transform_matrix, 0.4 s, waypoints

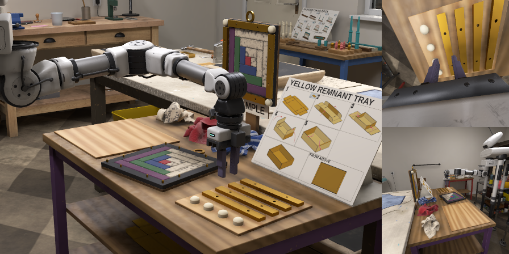R 755 -214 108, -1 0 -100, 91 41 -1, 31. Base. Camera 297 -1573 642, 25 93 -28, 97 -25 0
matrix: -0.413 0.911 -0.011 0.755 0.911 0.413 0.000 -0.214 0.005 -0.010 -1.000 0.108; gripper: 0.031
base: 0.000 0.000 0.000

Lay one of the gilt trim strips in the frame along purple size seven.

matrix: -0.405 0.914 0.000 0.765 0.914 0.405 -0.007 -0.230 -0.006 -0.003 -1.000 0.093
